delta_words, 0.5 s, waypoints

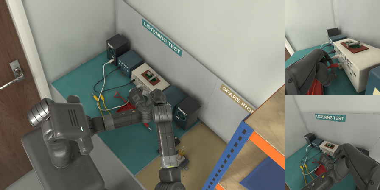R 80 1246 835, -53 76 37, 57 0 82, 10, tips 18 29 107, 18 65 108, 6 43 74, -10 40 66, -22 39 60. L 62 1475 1016, 18 81 56, 63 34 -69, 2, tips 17 -33 107, 19 -56 108, 7 -45 62, -11 -43 55, -22 -42 50. Base. Camera 2311, 4 82 57, 100 -5 0

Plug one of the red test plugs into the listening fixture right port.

R right 0 open 1t500500499i500500500m500500501r500500500l501500501 L right 13 up 2 away 10 close 2t501492496i503512492m500500500r501500500l501500500 B500500500
